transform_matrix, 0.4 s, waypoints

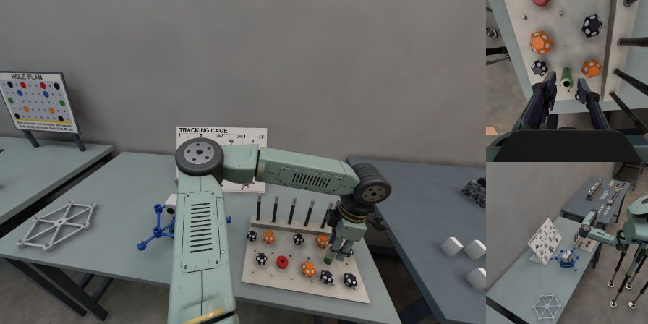R 471 -358 79, 0 0 -100, 88 -47 0, 38. Base. Camera 242 -22 581, 81 -21 -55, -25 -97 0
matrix: 0.473 0.881 0.004 0.471 0.881 -0.473 0.004 -0.358 0.005 0.002 -1.000 0.079; gripper: 0.038
base: 0.000 0.000 0.000

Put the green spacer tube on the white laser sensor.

matrix: 0.474 0.881 0.004 0.470 0.881 -0.474 0.002 -0.358 0.004 0.002 -1.000 0.057
